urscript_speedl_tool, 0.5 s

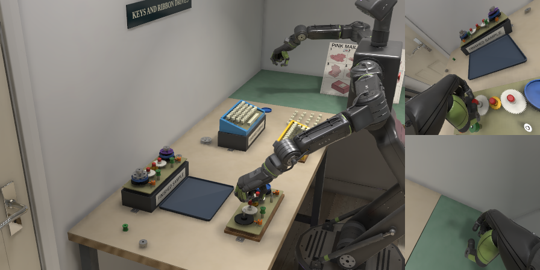R 418 688 2423, 0 100 0, -74 -1 68, 9, tips 17 30 106, 18 65 108, 6 43 74, -10 40 66, -22 39 59. L 150 803 1247, 0 100 2, 100 1 -6, 3, tips 18 -31 107, 19 -55 109, 7 -44 65, -10 -41 58, -22 -41 52. Base. Camera 1687, 0 41 91, 100 0 0

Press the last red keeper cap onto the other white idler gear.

speedl(in_tool([0.000, 0.000, 0.000, 0.00, 0.00, 0.00]), a=5) # right
rq_move(231) # right
set_thumb([0.000, 0.000, 0.000]) # right
set_index([0.000, 0.000, 0.000]) # right
set_middle([0.000, 0.000, 0.000]) # right
set_ring([0.000, 0.000, 0.000]) # right
set_little([0.000, 0.000, 0.000]) # right
speedl(in_tool([0.000, 0.002, 0.012, -0.03, -0.03, 0.00]), a=5) # left
rq_move(255) # left
set_thumb([0.000, 0.000, 0.000]) # left
set_index([0.000, 0.000, 0.000]) # left
set_middle([0.000, 0.000, 0.000]) # left
set_ring([0.000, 0.000, 0.000]) # left
set_little([0.000, 0.000, 0.000]) # left
set_base([0.000, 0.000, 0.000])
